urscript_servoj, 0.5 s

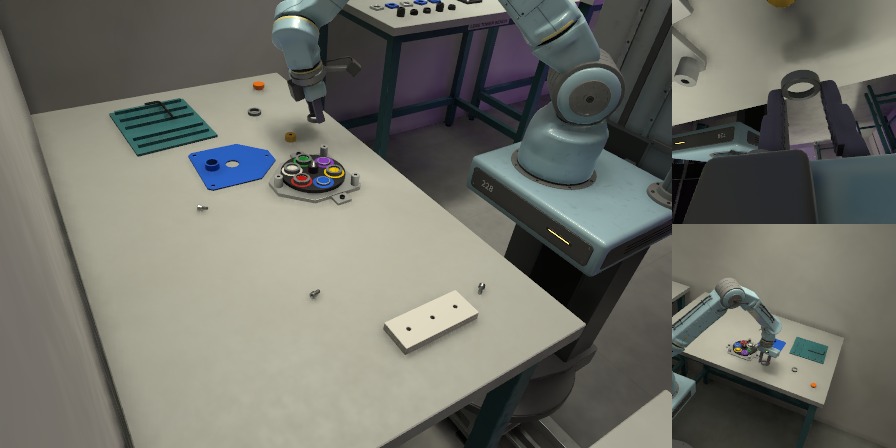R joints 44 42 6 99 -32 63 -38, 421 -334 55, -27 4 -96, -13 -99 0, 30. Torso joints 529. Base. Camera 924 502 543, -44 -65 -62, -85 52 6
servoj([0.7632, 0.7381, 0.1089, 1.7205, -0.5651, 1.1065, -0.6577])
rq_move(150)
set_torso([0.529])
set_base([0.000, 0.000, 0.0000])

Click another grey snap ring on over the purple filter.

servoj([0.5854, 0.6678, 0.1927, 1.8810, -0.6947, 0.9953, -0.7592])
rq_move(183)
set_base([0.000, 0.000, 0.0001])
